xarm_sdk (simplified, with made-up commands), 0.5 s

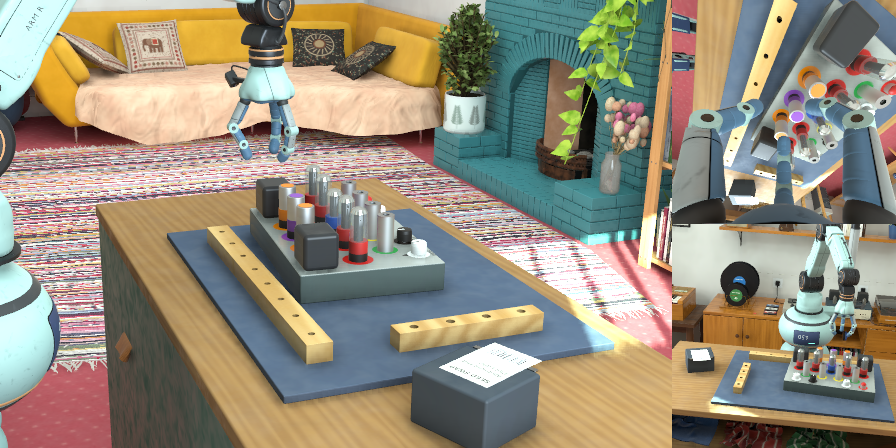R 493 150 216, 1 -1 -100, 100 -9 1, 55, tips 0 -35 146, 31 18 147, -30 17 146. Base. Camera -72 -1504 646, 37 88 -31, 92 -38 1
arm.set_servo_cartesian([492.8, 150.0, 215.6, 179.6, 0.5, 84.8])
arm.set_gripper_position(327)
arm.move_thumb(0.0, -35.3, 146.5)
arm.move_index(30.9, 18.0, 146.6)
arm.move_middle(-30.4, 17.4, 146.5)
base.move(0.0, 0.0, 0.0)

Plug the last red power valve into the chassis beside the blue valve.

finish()
